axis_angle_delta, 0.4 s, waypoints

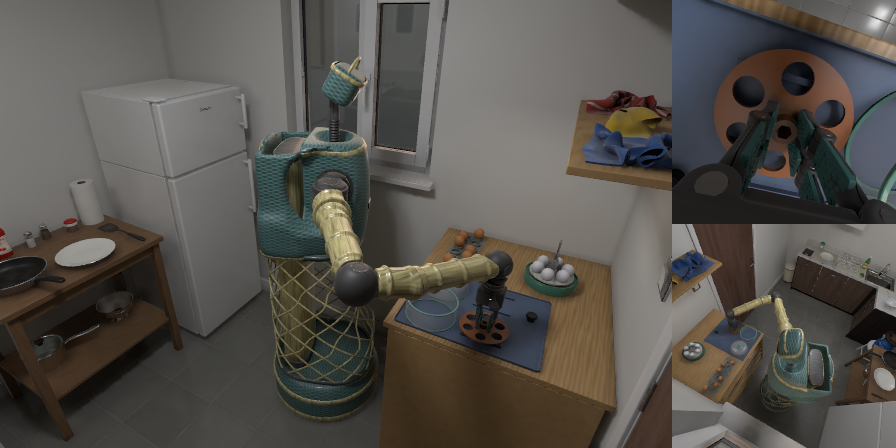R 635 -466 43, 0 0 -100, -93 36 0, 23. Base. Camera 319 -1563 956, -15 87 -47, 99 17 0

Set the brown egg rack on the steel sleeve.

position: 7.2 9.7 7.3; rotation: -0.04 0.01 1.00 12.4; gripper: 1.9
base: 0.0 0.0 0.0
